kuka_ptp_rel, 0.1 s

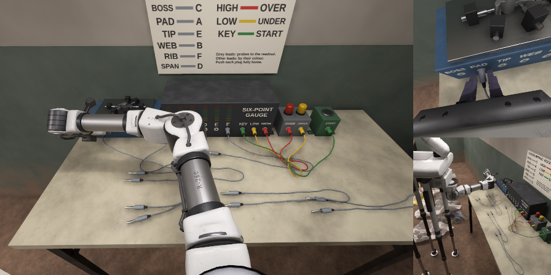R joints -25 91 -96 77 -129 81 87, 649 594 853, 62 22 -75, 34 -94 0, 23. Torso joints 568. Base. Head 20 44. Camera 248 28 1364, 68 24 -69, 34 -94 0

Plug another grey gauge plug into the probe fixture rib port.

PTP_REL {A1 1.31, A2 0.74, A3 0.20, A4 3.79, A5 -0.15, A6 1.02, A7 1.05}
GRIP(27.5)
